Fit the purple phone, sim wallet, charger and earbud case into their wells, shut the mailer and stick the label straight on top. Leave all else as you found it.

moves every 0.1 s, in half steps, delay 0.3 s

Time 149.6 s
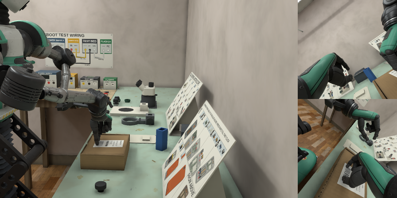C512 R453610539501600501501499600016t513525624i515569625m506544574r490540566l479539560e421541441 L458588580585552489448585506006t515469624i515438625m506457574r490459566l478461559e390543660

hold
R494504498t505495500i499503500 Lt500503500i500497500
R497474492501506503500t503489500i500510500 Lt500509500i500491500
R501442483504512502500t501483500i500517500 Lt500514500i500486500
R507436459509520499500t497488500 Lt500514500i499485500
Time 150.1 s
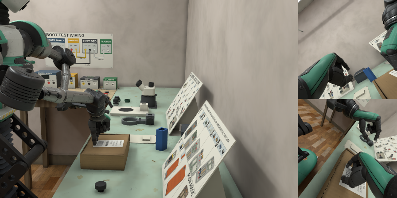C512 R452610539501600501501499600017t516524624i515569625m506544574r490540566l479539560e421541441 L458588580585552489448585506006t515469624i515438625m506457574r490459566l478461559e390543660

R509456434512526498500t496494500i500507500
R510474417512530498500i500501500 Li500496500
R511484413512532498500t498501500i500499500
R509488413512532498500
R509490413512532498500
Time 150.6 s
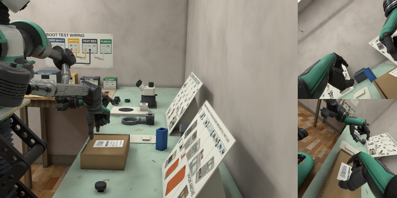C512 R452600531501600506514494599041t517509624i515585625m506544575r490540566l479539560e414536431 L458588580585552489448585506030t515484624i515422625m506457574r490459566l478461559e390543660

R507490412512532497500
R505488413513530495500
R501482418511530494500
R497480427511528496500
R496488455506518496500
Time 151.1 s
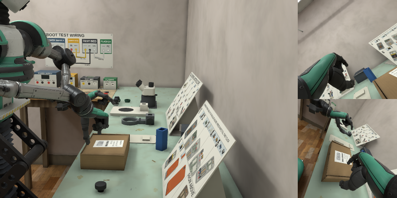C512 R455596509507599516542483589040t515509624i515584625m506544575r490540566l479539560e392531416 L458588580585552489448585506031t515485624i515421625m506457574r490459566l478461559e389543660

R498496484
hold
hold
hold
hold
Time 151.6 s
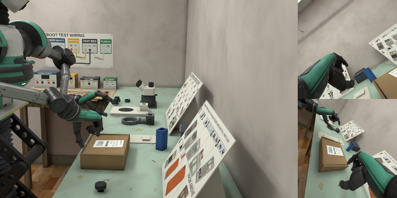C512 R455592494515597521557474578040t515509624i515584625m506544575r490540566l479539560e376525411 L458588580585552489448586506031t515485624i515421625m506457574r490459566l478461559e389543660

hold
hold
hold
hold
hold
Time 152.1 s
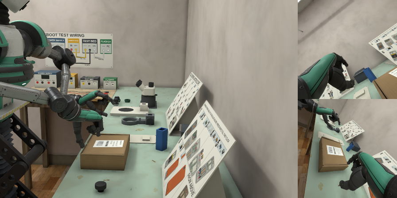C512 R455592494514597521557475578040t515509624i515584625m506544575r490540566l479539560e376525411 L458588580585552489448585506031t515485624i515421625m506457574r490459566l478461559e390543660

hold
hold
hold
hold
hold
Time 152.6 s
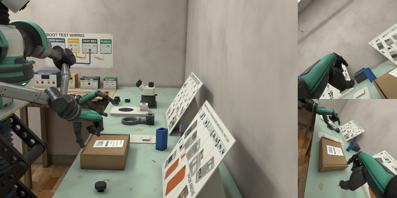C512 R455592494514597521557475578040t515509624i515584625m506544575r490540566l479539560e376525411 L458588580585552489448585506031t515485624i515421625m506457574r490459566l478461559e390543660

hold
hold
hold
hold
hold
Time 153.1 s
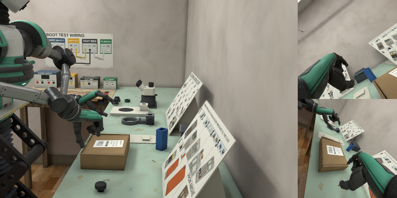C512 R455592494514597521557475578040t515509624i515584625m506544575r490540566l479539560e376525411 L458588580585552489448585506031t515485624i515421625m506457574r490459566l478461559e390543660

done
